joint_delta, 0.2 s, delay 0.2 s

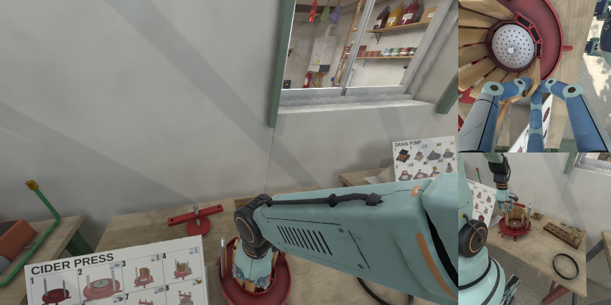R joints -21 -11 134 -9 45 -124, 265 93 176, 4 -3 -100, -87 49 -5, 5, tips 0 -14 146, 6 7 143, -6 7 143. Torso joints 199. Base. Camera 65 193 693, 85 -16 -50, -18 -98 0

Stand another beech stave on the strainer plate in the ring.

R502511509497480503495t500516491i488490491m512490491 B500500500
